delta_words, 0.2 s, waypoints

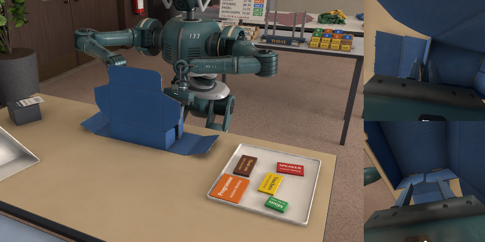R -256 623 1338, 0 100 2, -42 2 -91, 60. L -31 611 1221, -15 95 -26, -89 -2 45, 22. Base. Camera 709, 0 45 89, 100 1 0

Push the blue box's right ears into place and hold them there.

R down 9 away 1 tipaway 1 open 1 L right 36 up 3 near 12 tipaway 3 ccw 1 tipright 2 close 22
